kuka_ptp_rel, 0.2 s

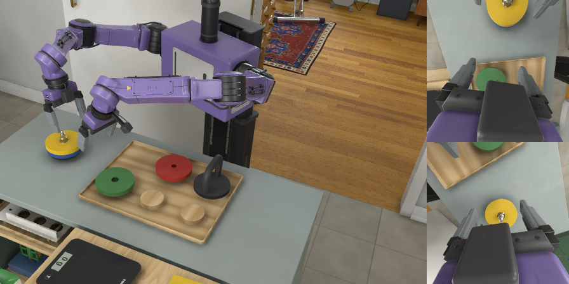R joints 103 29 92 73 -35 -111 -11, 582 -101 155, -1 24 -97, 100 5 0, 94. L joints 119 20 66 74 -22 -83 -20, 576 23 154, 2 -35 -93, -100 -4 0, 94. Torso joints 698. Base. Camera 1249 1037 1040, -62 -51 -60, -67 74 6

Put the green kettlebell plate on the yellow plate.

R: PTP_REL {A1 -0.64, A2 -5.09, A3 0.47, A4 -2.58, A5 -1.07, A6 3.84, A7 0.53}
L: PTP_REL {A1 2.04, A2 4.76, A3 -2.28, A4 2.67, A5 -0.14, A6 -2.86, A7 -0.79}
